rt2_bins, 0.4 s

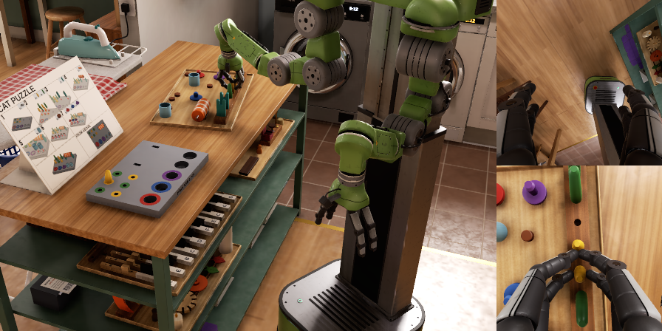R 58 -688 58, -25 -23 -94, -67 74 0, 0, tips 18 -8 147, 18 6 147, -18 17 147, -18 -16 147. L 424 309 127, 0 0 -100, 0 -100 0, 126, tips 18 74 147, 18 -74 147, -18 -74 147, -18 74 147. Base. Camera 1283 1082 1016, -50 -68 -53, -81 59 1

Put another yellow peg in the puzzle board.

0 128 128 140 128 128 128 255 128 149 111 128 94 99 128 93 103 128 163 103 128 128 128 128 128 128 0 128 128 128 128 128 128 128 128 128 128 128 128 128 128 128
